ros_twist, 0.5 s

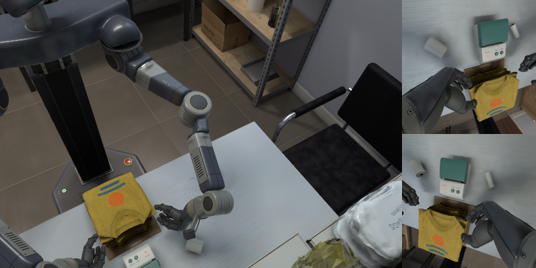R 518 -100 113, -73 54 -42, 49 -2 -87, 34, tips 15 22 124, 21 72 125, 4 71 125, -12 72 122, -28 74 109. L 524 101 115, -79 -53 -31, -36 -1 93, 34, tips 15 -22 124, 21 -71 125, 4 -71 125, -12 -72 122, -28 -74 109. Base. Camera 888 -49 1070, -48 36 -80, 53 85 7

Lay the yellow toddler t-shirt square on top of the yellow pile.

right_twist: {linear: {x: -0.006, y: 0.003, z: 0.000}, angular: {x: -0.13, y: -0.01, z: -0.25}}
right_gripper: {position: 0.039}
right_thumb: {thumb_x: 0.000, thumb_y: -0.004, thumb_z: 0.000}
right_index: {index_x: 0.000, index_y: 0.008, index_z: 0.000}
right_middle: {middle_x: 0.000, middle_y: 0.004, middle_z: 0.000}
right_ring: {ring_x: 0.000, ring_y: 0.006, ring_z: 0.000}
right_little: {little_x: 0.000, little_y: 0.002, little_z: 0.000}
left_twist: {linear: {x: -0.008, y: 0.000, z: -0.001}, angular: {x: 0.15, y: -0.05, z: 0.24}}
left_gripper: {position: 0.040}
left_thumb: {thumb_x: 0.002, thumb_y: 0.005, thumb_z: 0.000}
left_index: {index_x: 0.000, index_y: -0.007, index_z: 0.000}
left_middle: {middle_x: 0.000, middle_y: -0.004, middle_z: 0.000}
left_ring: {ring_x: 0.000, ring_y: -0.006, ring_z: 0.000}
left_little: {little_x: 0.000, little_y: -0.005, little_z: 0.000}
cmd_vel: {linear: {x: 0.000, y: 0.000}, angular: {z: 0.000}}
